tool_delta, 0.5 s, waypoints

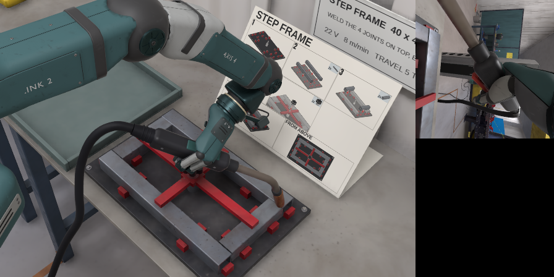R -52 818 690, -75 66 4, -17 -13 -98, 0, tips 18 27 128, 19 36 103, 5 40 100. Base. Camera 1886, 1 73 68, 100 -1 0

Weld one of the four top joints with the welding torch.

R499503500500500500500t499513498i499495495m501491488 B500500500
